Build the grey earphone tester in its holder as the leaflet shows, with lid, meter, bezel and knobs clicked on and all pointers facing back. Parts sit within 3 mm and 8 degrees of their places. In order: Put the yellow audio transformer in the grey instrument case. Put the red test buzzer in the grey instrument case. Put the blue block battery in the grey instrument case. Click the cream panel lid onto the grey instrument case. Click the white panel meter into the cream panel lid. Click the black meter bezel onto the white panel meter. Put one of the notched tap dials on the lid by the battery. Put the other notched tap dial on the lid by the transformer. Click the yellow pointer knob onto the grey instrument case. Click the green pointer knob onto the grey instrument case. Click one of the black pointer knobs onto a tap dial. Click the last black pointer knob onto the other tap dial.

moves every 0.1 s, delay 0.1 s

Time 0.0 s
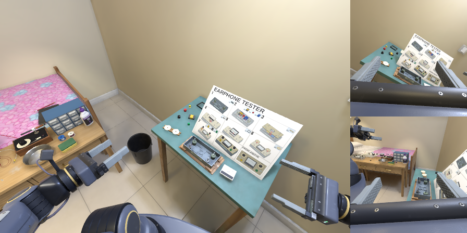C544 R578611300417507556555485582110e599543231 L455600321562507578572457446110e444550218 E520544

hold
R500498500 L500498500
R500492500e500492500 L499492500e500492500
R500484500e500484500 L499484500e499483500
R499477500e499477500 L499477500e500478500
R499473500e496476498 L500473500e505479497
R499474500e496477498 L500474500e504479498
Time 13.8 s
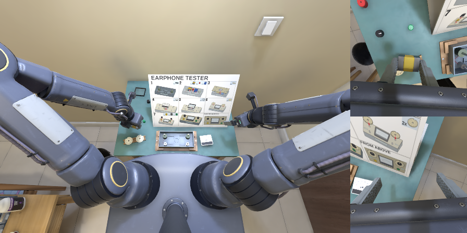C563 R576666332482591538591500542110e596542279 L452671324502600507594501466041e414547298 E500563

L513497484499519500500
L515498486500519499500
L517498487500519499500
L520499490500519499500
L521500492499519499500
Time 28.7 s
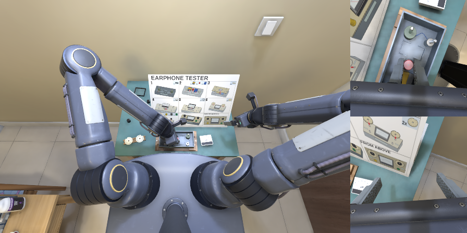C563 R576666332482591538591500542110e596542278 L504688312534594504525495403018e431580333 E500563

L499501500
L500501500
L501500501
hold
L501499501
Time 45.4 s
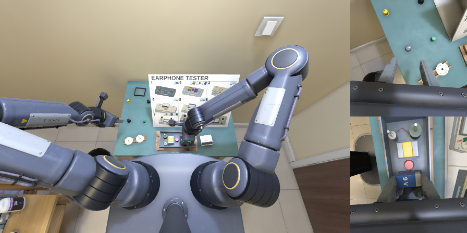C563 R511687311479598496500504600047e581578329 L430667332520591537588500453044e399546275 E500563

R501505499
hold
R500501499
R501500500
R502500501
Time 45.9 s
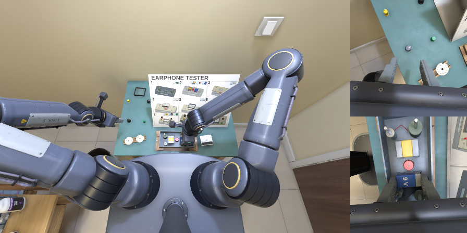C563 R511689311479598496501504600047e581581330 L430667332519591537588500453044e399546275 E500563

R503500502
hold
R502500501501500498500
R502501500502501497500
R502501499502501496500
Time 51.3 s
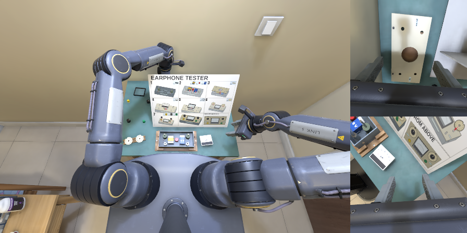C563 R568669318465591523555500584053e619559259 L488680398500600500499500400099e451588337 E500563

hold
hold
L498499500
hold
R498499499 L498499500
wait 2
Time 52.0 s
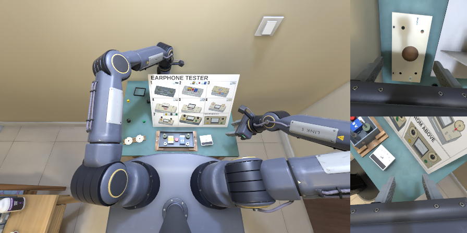C563 R568669318465591523555500584053e619559260 L488680398500600500500500400099e451588337 E500563

hold
L499509499
L499520499
L499525499
L500523499
L500519499
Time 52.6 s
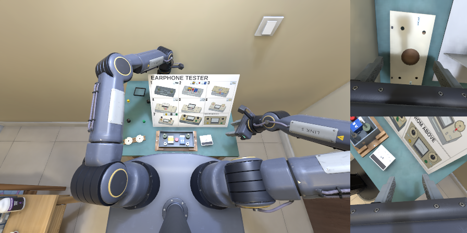C563 R568669318465591523555500584053e619559260 L488686398500600500500500400099e451592338 E500563

L499515499
hold
hold
L499499499
L499500499500500500460
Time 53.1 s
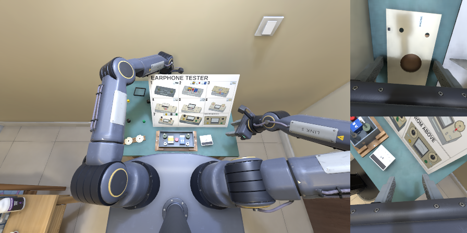C563 R568669318465591523555500584053e619559260 L488693398500600500500500400099e452596339 E500563

L499500499500500500460
L499499499500500500460
hold
L499499499500500500460
L500499499500500500490
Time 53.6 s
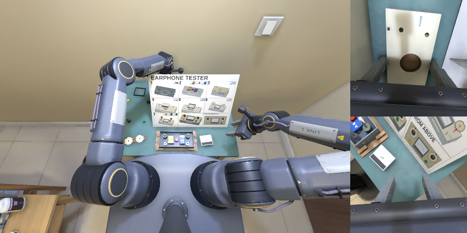C563 R568669318465591523555500584053e619559260 L488693398500600500500500400085e452596339 E500563

L500499499500500500490
L500499499500500500490
hold
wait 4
L499487499e501490498
L499473499
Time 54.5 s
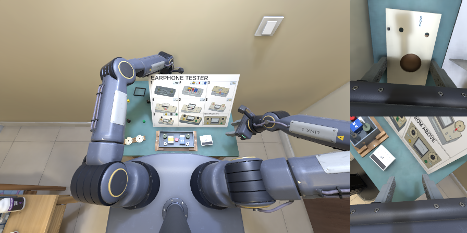C563 R568669318465591523555500584053e619559260 L488693398500600500500500400085e452596339 E500563

L499456500
L499449499
L499443499
L499443498
L499445497e499472489
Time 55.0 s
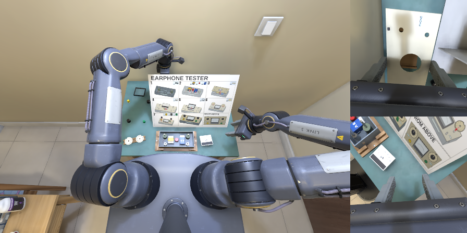C563 R568669318465591523555500584053e619559260 L488672398500600500500500400085e450584336 E500563

L499443498e502473488
L500443498
L499443498
L499444496
L500445493
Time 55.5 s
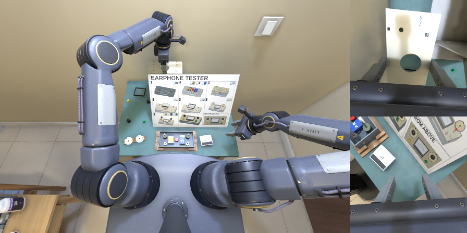C563 R568669318465591523555500584053e619559260 L488643398500600500500500400085e450570331 E500563

L501447485
L502452476
L503462464
L505472454e485465470
L505486447e483467468
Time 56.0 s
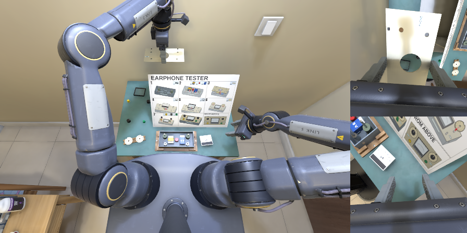C563 R568669318465591523555500584053e619559260 L489618388500600500499500400085e447557322 E500563

L506496444e483471468
L506505444e484476470
L507512447e488481474
L507519449
L507525451
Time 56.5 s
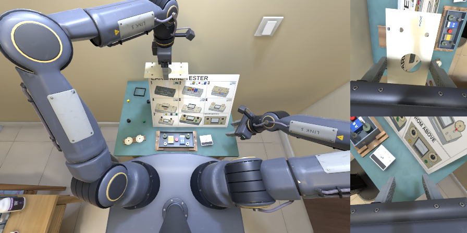C563 R568669318465591523555500584053e619559260 L493617362499600500500500400085e439543306 E500563

L507531455
L507537460
L507541467500500499500
L507546472
L506548477
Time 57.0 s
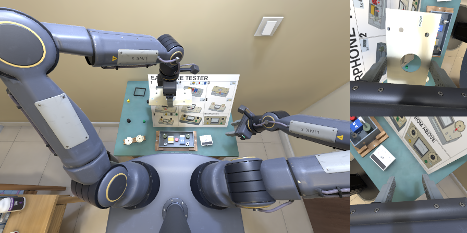C563 R568669319465591523555500584053e619559260 L497635340500600500500500400085e439540302 E500563

L506550480
L506551482e525513520
L506550482
L506550481
L506545481
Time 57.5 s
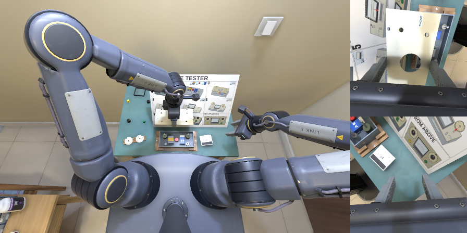C563 R568669319465591523555500584053e619559260 L500661330500600500500500400085e449546312 E500563

L505534480
L503520481
L501508488
hold
hold
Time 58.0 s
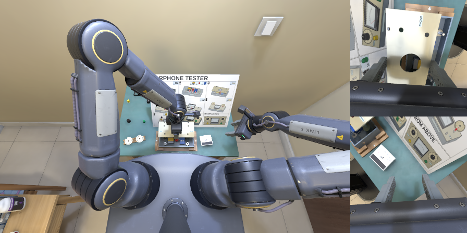C563 R568669319465591523555500584053e619559261 L503677321500600500500500400085e461552316 E500563

hold
L499501488
L499503477
L499506475
L499508481500500501500
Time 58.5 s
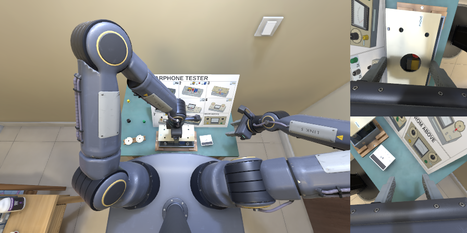C563 R568669318465591523555500584053e619559260 L503678316500600500500500400085e464551315 E500563

L499507489
hold
L499501499
hold
L500501500
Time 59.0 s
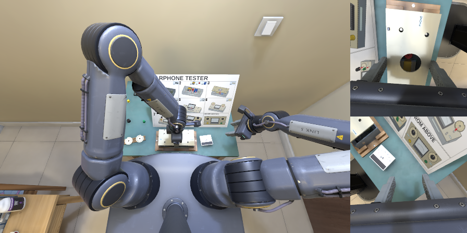C563 R568669319465591523555500584053e619559261 L503680312499600500500500400085e469551314 E500563

hold
L499501499
L499501499
hold
hold
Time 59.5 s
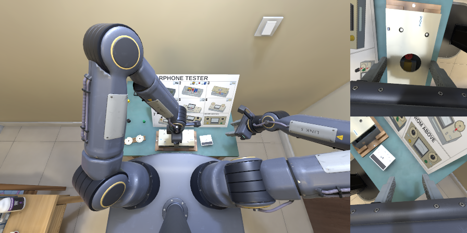C563 R568669319465591523555500584053e619559261 L503681312499600500500500400085e470552314 E500563

hold
L499501499
L499504499
L499505499
L499505499e507502499
L499505499e507502499
L499505499e506503500
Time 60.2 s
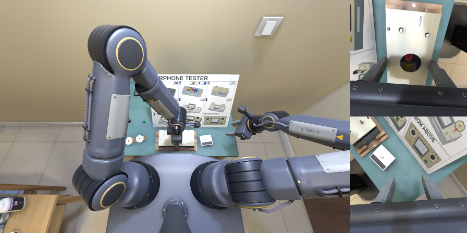C563 R568669319465591523555500584053e619559260 L503683312499600500500500400085e472553314 E500563

L499504499e505503501
L499504499
L499504499
L499505499
L499507499
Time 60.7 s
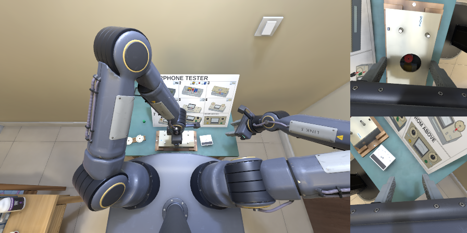C563 R568669319465591523555500584053e619559261 L503685312499600500500500400085e474554315 E500563

L499508499
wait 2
L499503499
L499500499
L499499499
R499499499 L499497499
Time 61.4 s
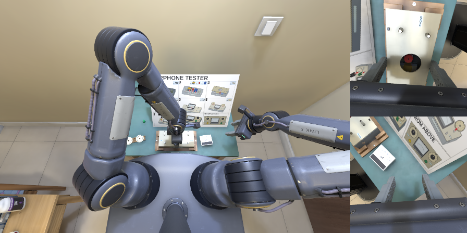C563 R568669319465591523555500584053e619559261 L503685312499600500500500400085e474554315 E500563

hold
hold
hold
L499499499
L499500499500500500510
L499500499500500500506
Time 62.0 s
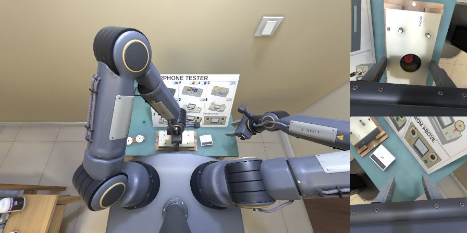C563 R568669319465591523555500584053e619559260 L503685312499600500500500400085e474553315 E500563

hold
hold
hold
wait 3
R493502497500495499503 L499485500
R486504495500489498507 L499471500
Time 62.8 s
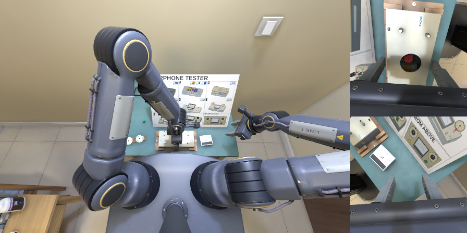C563 R568669319465591523555500584053e619559260 L503685312499600500500500400091e474554315 E500563

R481506494499484497500 L495467500501499499500
R480507493499482497511 L488472501501498498500
R480507493499482497500 L473482506502494496500
R479507493500482498504 L457491511503491493500e462484485
R478506493500482499500 L447496513504488492500e460486483
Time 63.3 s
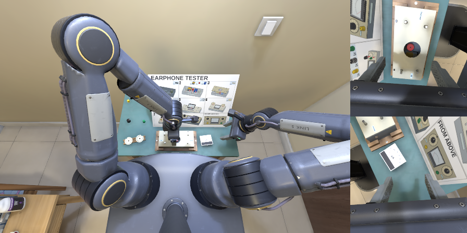C563 R559673316464592512531499595064e620563270 L498672314502600502504501400091e458545309 E500563

R478507492499481499504 L444496513504488491500e456489483
R479507493499481499500 L446496513504488491500e451494484
R480506494500482500500 L446496513504488491500e445498483
R484505494500486500500 L451497511503489493500e446502481
R488504495500490500500 L457497510502491493500e447506480
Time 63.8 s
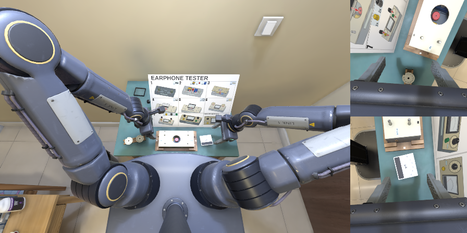C563 R549676313463593500498500600072e621570283 L471670321517598510525506403091e434540301 E500563

R492503497500493500500 L462497510502492493500e447510477
R495501498500496501503 L462496510502491493500
L463497508501492494500
R500499499500500500500 L462497508501492494500
L461497509501492493500
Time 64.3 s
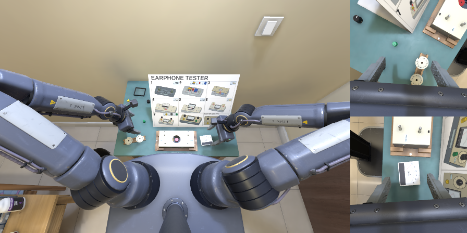C563 R545678312462593495487500599072e621574287 L451668326526595517540505409091e407545288 E500563

L459497510501491492500
L465497508501492493500
L471498506501494495500e476516476
L482498503501496497500
L492499501
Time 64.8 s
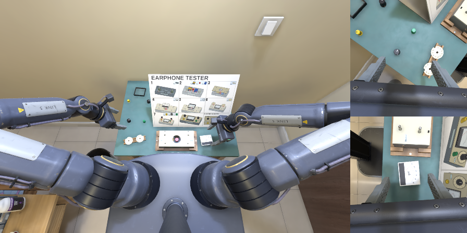C563 R546678312463593495487500599075e621573287 L433667331535591522552501415091e390553272 E500563

hold
hold
hold
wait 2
R501500499 L501500499
hold
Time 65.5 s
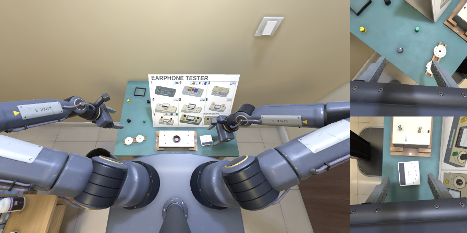C563 R546678312463593495487500599075e621573287 L431667331535591523554500416091e389555270 E500563

L501500499
R500499499
hold
R499502499
R497513499
R494521499
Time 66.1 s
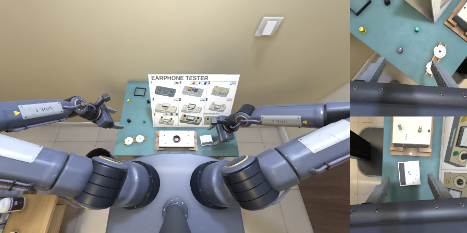C563 R546679312463593495487500599075e621574288 L431667331535591523554500416091e389555271 E500563

R493523499
R494520498
R496517498
R497512498
R498506499
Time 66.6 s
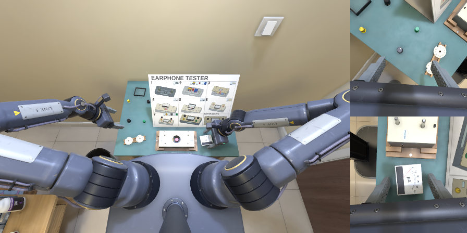C563 R543689311463593495487500599075e620582297 L431667331535591523554500416091e389555271 E500563

hold
hold
R501499499500500500460
R500499499500500500460
R500500499500500500460
R500500499500500500460
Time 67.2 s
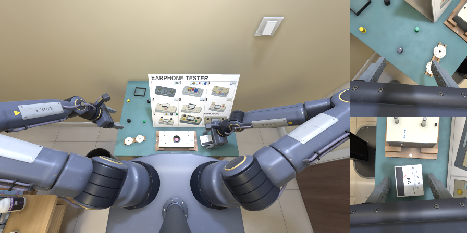C563 R542690311463593495487500599071e620583298 L431667331535591523554500416091e389555271 E500563

R500500499500500500460
R500500499500500500490
R500500499500500500490
R500500499500500500490
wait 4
R501488500e501491493
R499474500e499480487
R492463499
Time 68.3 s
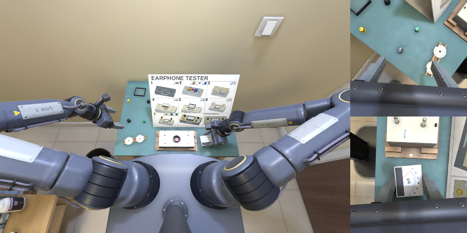C563 R542689311463593495487500599053e620582297 L431667331535591523554500416091e389555271 E500563

R483460499500502500500
R468469499500504500500
R455481499500505500500
R448489499500505501500
R446491499500505501500e459499544
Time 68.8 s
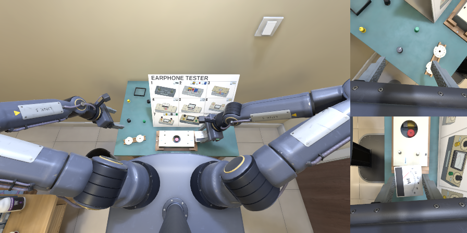C563 R531673312464593497492500600053e611569301 L431667331535591523554500416091e389555271 E500563

R448493498500506501500e457503541
R452496498500506500500e458507538
R462501499
R475506499
R488506499500501501500
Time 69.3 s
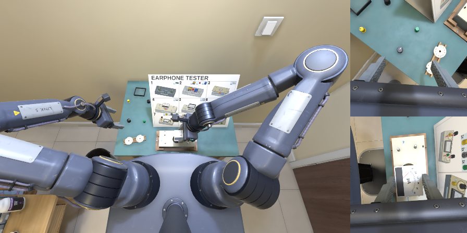C563 R506671311463593500500500600053e590571320 L431667331535591523554500416091e389554270 E500563

hold
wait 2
R501499499
hold
hold
R502499499
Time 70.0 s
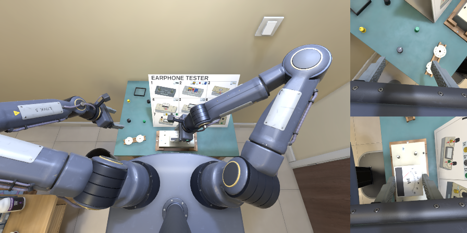C563 R503672311463593500501500600053e587573323 L431667331536591523554500416091e389554270 E500563

hold
hold
hold
R500507499
R500514499
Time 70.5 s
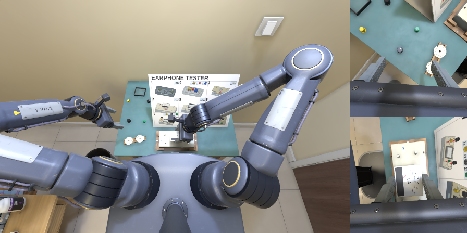C563 R503672311463593500501500600053e588573323 L431667331536591523554500416091e389555270 E500563

R500516499
R500514499501500500500
R500509498
R501504498
hold
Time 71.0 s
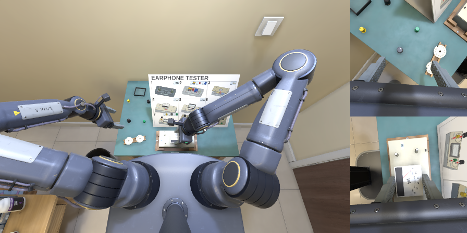C563 R503679311463593501501500600053e586580327 L431667331536591523554500416091e389554270 E500563

R501500499
R500501499
hold
hold
R501501500
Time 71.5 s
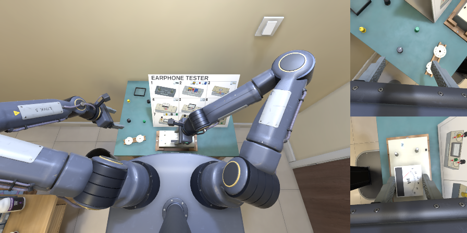C563 R503680311463593501501500600053e586580327 L431667331536591523554500416091e389554270 E500563

hold
R501500499
hold
hold
R500502499
R500504499
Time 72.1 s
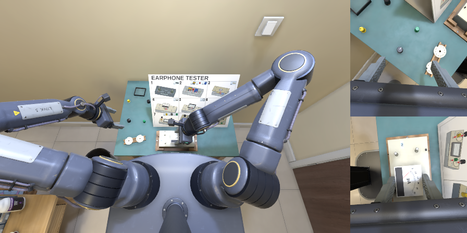C563 R503680311462593501501500600053e586581328 L431667331536591523554500416091e389554270 E500563

R501505499
R501504499
R501504499
R500504499
R501504499
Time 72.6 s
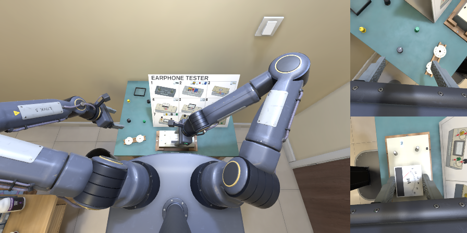C563 R503683311462593501501500600053e586583329 L431667331536591523554500416091e389554270 E500563

R501506499
R501507500
R501508500
hold
hold
R501504499
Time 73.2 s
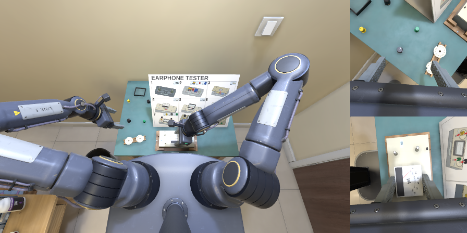C563 R503683311462592501501500600053e586584329 L431667331536591523554500416091e389555271 E500563

R501500499e501502501
R501499499
R501498499
hold
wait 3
R501500499500500500510
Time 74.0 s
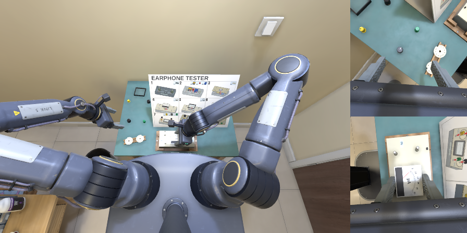C563 R503683311462593500501500600053e587585329 L431667331536591523554500416091e389555270 E500563

R501500499500500500506
hold
hold
hold
hold
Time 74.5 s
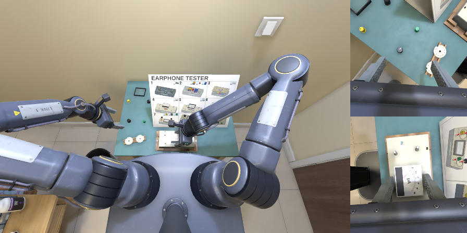C563 R503683311462593500501500600059e587585329 L431667331536591523554500416091e389555271 E500563

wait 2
R500488500 L503500509498497501500e501502509
R501476500 L506500520497493501500e504503520
R504470500 L508500531496488502500e510501533
R510471501500502500500 L509500539495484503497
R527478506500506500500 L511501543494483503500
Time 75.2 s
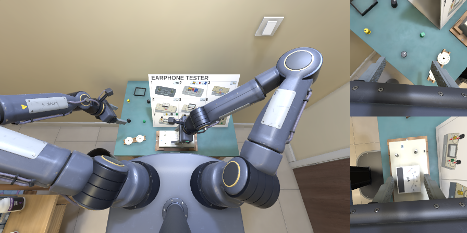C563 R503675311462593501501500600059e587575325 L433667338532592523562498421091e391555278 E500563

R544484511500511500500e538474455 L511503544494483503500
R553487513500513500500e542477447 L511504543495483504500
R554488513500513500500e538479444 L510506542496482504500
R554490514501513500500e533484443 L510509542497482504500
R555493514501513501500e529489443 L509512542497482503500
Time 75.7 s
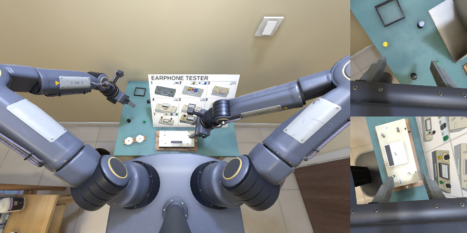C563 R524666316463593507518500598059e604561301 L438670361520596521583495444088e402557300 E500563

R555496514500513501500e525496447 L510514541498482503500
R557497515500514501500e523501450 L509516542498481503500
R555501514501513501500 L509516539498482504500
R556503514501513501500 L508515537499484503500
R553505514501512502500 L507512528500487503500
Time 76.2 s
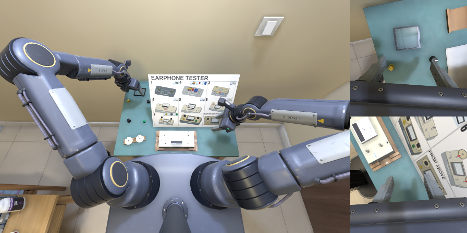C563 R552664324464592517541499591059e617559274 L443677383508598520596497474088e416565319 E500563

R550504513501512502500 L504509520500491502500
R541504510501510501500 L502504510500495501500
R528503506500507500500 L500501503
R513501503
R504499500500501500500
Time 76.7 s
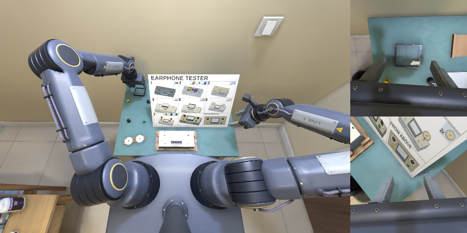C563 R575667330465591524557500582059e623565261 L445681392503598520599500488088e423571326 E500563

R500499499
hold
hold
hold
R498499500 L499499499
hold
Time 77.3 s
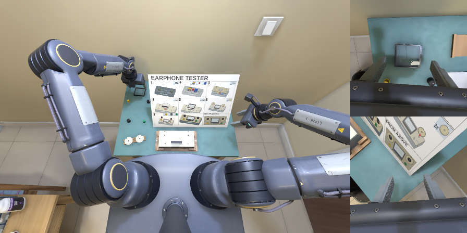C563 R576667331466591524558500581059e623566260 L445681392503598520599500487088e423571326 E500563

R498499499
hold
hold
hold
L499511500
L499522501500499500500
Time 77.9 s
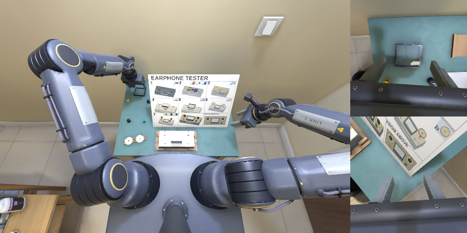C563 R575667331466591524558500581059e623565261 L445681392503598521599500487088e423571326 E500563

L499526501
L499520502
L499517501
L500514501
hold
